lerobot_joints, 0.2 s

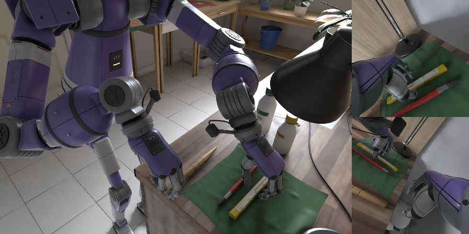R joints 43 36 -27 122 23 -93 40, 476 -181 241, 0 0 -100, 100 -3 0, 35, tips 15 22 124, 24 72 126, 6 71 125, -10 40 66. L joints 84 12 -77 70 33 -69 61, 616 -9 195, 0 0 -100, -100 2 0, 29, tips 15 -25 124, 24 -69 125, 6 -69 125, -10 -40 66. Torso joints 489. Base. Camera 730 -407 675, -56 58 -59, 71 70 0
{"right_j1.pos": 43.2, "right_j2.pos": 35.6, "right_j3.pos": -27.3, "right_j4.pos": 121.9, "right_j5.pos": 23.3, "right_j6.pos": -93.0, "right_j7.pos": 39.7, "right_grip.pos": 36, "right_thumb_x.pos": 14.9, "right_thumb_y.pos": 21.9, "right_thumb_z.pos": 124.0, "right_index_x.pos": 23.6, "right_index_y.pos": 71.7, "right_index_z.pos": 125.6, "right_middle_x.pos": 6.1, "right_middle_y.pos": 71.3, "right_middle_z.pos": 125.5, "right_ring_x.pos": -10.1, "right_ring_y.pos": 40.4, "right_ring_z.pos": 65.9, "left_j1.pos": 83.6, "left_j2.pos": 11.8, "left_j3.pos": -76.8, "left_j4.pos": 69.9, "left_j5.pos": 33.2, "left_j6.pos": -68.8, "left_j7.pos": 60.9, "left_grip.pos": 30, "left_thumb_x.pos": 14.9, "left_thumb_y.pos": -25.0, "left_thumb_z.pos": 124.0, "left_index_x.pos": 24.0, "left_index_y.pos": -68.7, "left_index_z.pos": 125.2, "left_middle_x.pos": 6.0, "left_middle_y.pos": -69.0, "left_middle_z.pos": 125.0, "left_ring_x.pos": -10.0, "left_ring_y.pos": -40.4, "left_ring_z.pos": 65.6, "t1.pos": 489.1, "forward.pos": 0.0, "left.pos": 0.0, "turn_left.pos": 0.0}

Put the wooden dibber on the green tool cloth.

{"right_j1.pos": 43.2, "right_j2.pos": 35.6, "right_j3.pos": -27.4, "right_j4.pos": 121.9, "right_j5.pos": 23.3, "right_j6.pos": -93.0, "right_j7.pos": 39.7, "right_grip.pos": 36, "right_thumb_x.pos": 15.0, "right_thumb_y.pos": 22.7, "right_thumb_z.pos": 124.0, "right_index_x.pos": 23.6, "right_index_y.pos": 71.7, "right_index_z.pos": 125.5, "right_middle_x.pos": 6.1, "right_middle_y.pos": 71.4, "right_middle_z.pos": 125.5, "right_ring_x.pos": -10.0, "right_ring_y.pos": 40.4, "right_ring_z.pos": 66.1, "left_j1.pos": 85.4, "left_j2.pos": 12.8, "left_j3.pos": -76.0, "left_j4.pos": 72.6, "left_j5.pos": 34.7, "left_j6.pos": -71.6, "left_j7.pos": 60.7, "left_grip.pos": 30, "left_thumb_x.pos": 15.0, "left_thumb_y.pos": -24.8, "left_thumb_z.pos": 124.1, "left_index_x.pos": 24.0, "left_index_y.pos": -68.8, "left_index_z.pos": 125.2, "left_middle_x.pos": 6.0, "left_middle_y.pos": -69.0, "left_middle_z.pos": 125.0, "left_ring_x.pos": -10.0, "left_ring_y.pos": -40.7, "left_ring_z.pos": 65.2, "t1.pos": 489.3, "forward.pos": 0.0, "left.pos": -0.1, "turn_left.pos": 0.0}
